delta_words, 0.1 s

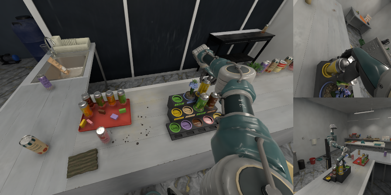R 407 484 607, -2 100 -2, 96 1 -27, 51, tips 14 13 124, 24 79 125, 7 79 126, -10 43 56, -22 41 51. Base. Head -28 46. Camera 718, 0 72 69, 100 0 0

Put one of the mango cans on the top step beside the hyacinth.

R down 7 tipaway 0 close 15t501523496i499490498m500488497r500500500l500500500 B500500500 E499500
